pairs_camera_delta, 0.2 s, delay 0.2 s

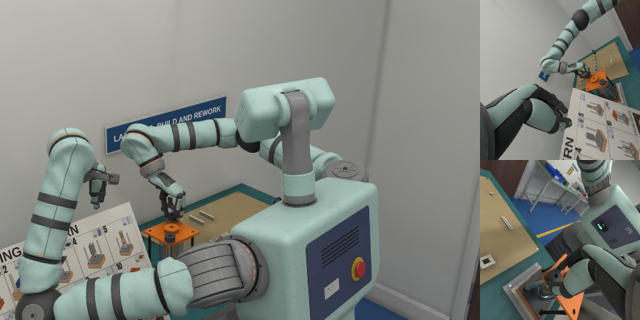R -169 138 1690, -6 92 39, 85 25 -46, 12, tips 14 22 104, 13 55 106, 6 37 53. L -295 84 1402, -4 84 54, -6 54 -84, 9, tips 13 -29 105, 18 -50 105, 4 -50 106. Base. Camera 957, 5 -92 -39

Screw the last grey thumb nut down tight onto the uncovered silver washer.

R: position x=+1 y=+1 z=+0 rotation rx=-3.0 ry=+48.8 rz=+20.4 grip=-12 thumb thumb_x=+1 thumb_y=+9 thumb_z=-2 index index_x=+1 index_y=-9 index_z=-2 middle middle_x=+0 middle_y=+0 middle_z=+0 | L: position x=+0 y=+0 z=+0 rotation rx=-0.1 ry=+0.0 rz=+0.0 grip=-1 index index_x=+0 index_y=+0 index_z=-1 middle middle_x=+0 middle_y=+0 middle_z=+0 | base forward=+0 left=+0 turn_left=+0.0
